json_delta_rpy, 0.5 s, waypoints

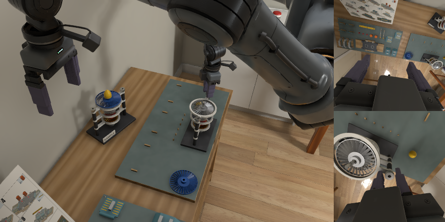R 327 -279 192, 0 0 -100, 56 -83 -1, 31. L 541 374 625, 0 0 -100, 0 -100 0, 94. Base. Camera 180 779 1042, 22 -70 -68, -95 -32 3

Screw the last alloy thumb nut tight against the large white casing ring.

{"right": {"position": {"x": -0.4, "y": -0.3, "z": 0.1}, "rotation": {"roll": 0.1, "pitch": 0.0, "yaw": 60.6}}, "left": {"position": {"x": 0.0, "y": 0.0, "z": 0.1}}}
